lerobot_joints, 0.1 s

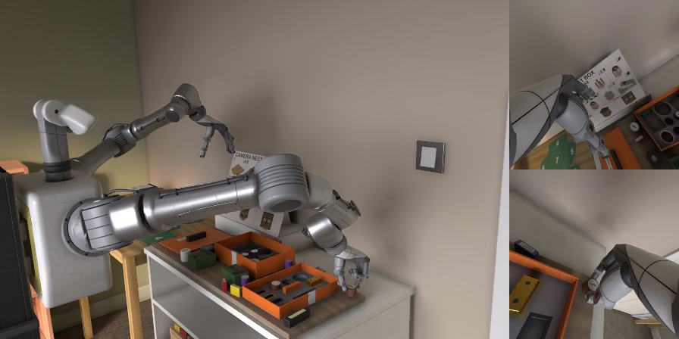R joints 94 69 -115 82 -104 34 -121, 714 -381 53, 0 0 -100, 98 -19 0, 15, tips 15 29 134, 16 73 135, 6 47 80, -11 44 71. L joints 88 61 -49 113 75 -98 67, 648 186 389, 0 0 -100, -100 0 0, 104, tips 9 10 133, 25 -112 135, 6 -113 135, -11 -113 131. Torso joints 628. Base. Camera -212 -1167 665, 59 78 -21, 79 -61 -4
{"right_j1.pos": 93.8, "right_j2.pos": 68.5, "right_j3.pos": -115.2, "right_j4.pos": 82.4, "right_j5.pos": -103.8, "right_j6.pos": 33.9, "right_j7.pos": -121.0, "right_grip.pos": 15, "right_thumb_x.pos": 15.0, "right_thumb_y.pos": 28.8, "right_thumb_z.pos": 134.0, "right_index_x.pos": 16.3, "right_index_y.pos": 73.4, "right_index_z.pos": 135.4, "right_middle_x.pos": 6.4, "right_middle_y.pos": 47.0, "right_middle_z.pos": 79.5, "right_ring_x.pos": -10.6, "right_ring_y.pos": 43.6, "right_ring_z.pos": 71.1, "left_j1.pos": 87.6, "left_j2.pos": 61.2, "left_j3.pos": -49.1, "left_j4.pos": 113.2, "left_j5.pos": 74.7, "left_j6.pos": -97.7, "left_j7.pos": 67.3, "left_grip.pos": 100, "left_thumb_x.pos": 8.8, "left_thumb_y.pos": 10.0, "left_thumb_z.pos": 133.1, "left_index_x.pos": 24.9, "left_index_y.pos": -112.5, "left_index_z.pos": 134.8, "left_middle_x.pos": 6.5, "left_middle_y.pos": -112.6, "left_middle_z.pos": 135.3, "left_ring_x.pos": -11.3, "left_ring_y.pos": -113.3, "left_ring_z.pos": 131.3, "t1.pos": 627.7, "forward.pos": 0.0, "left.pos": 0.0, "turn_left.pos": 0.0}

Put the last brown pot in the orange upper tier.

{"right_j1.pos": 95.6, "right_j2.pos": 69.9, "right_j3.pos": -114.6, "right_j4.pos": 83.2, "right_j5.pos": -101.7, "right_j6.pos": 35.7, "right_j7.pos": -123.5, "right_grip.pos": 0, "right_thumb_x.pos": 16.0, "right_thumb_y.pos": 45.8, "right_thumb_z.pos": 129.0, "right_index_x.pos": 18.3, "right_index_y.pos": 57.5, "right_index_z.pos": 130.4, "right_middle_x.pos": 6.4, "right_middle_y.pos": 47.0, "right_middle_z.pos": 75.7, "right_ring_x.pos": -10.6, "right_ring_y.pos": 43.6, "right_ring_z.pos": 68.3, "left_j1.pos": 87.6, "left_j2.pos": 61.2, "left_j3.pos": -49.1, "left_j4.pos": 113.2, "left_j5.pos": 74.7, "left_j6.pos": -97.7, "left_j7.pos": 67.3, "left_grip.pos": 100, "left_thumb_x.pos": 8.8, "left_thumb_y.pos": 10.0, "left_thumb_z.pos": 133.1, "left_index_x.pos": 24.9, "left_index_y.pos": -112.5, "left_index_z.pos": 134.8, "left_middle_x.pos": 6.5, "left_middle_y.pos": -112.6, "left_middle_z.pos": 135.3, "left_ring_x.pos": -11.3, "left_ring_y.pos": -113.3, "left_ring_z.pos": 131.3, "t1.pos": 627.8, "forward.pos": -0.1, "left.pos": 0.1, "turn_left.pos": 0.0}
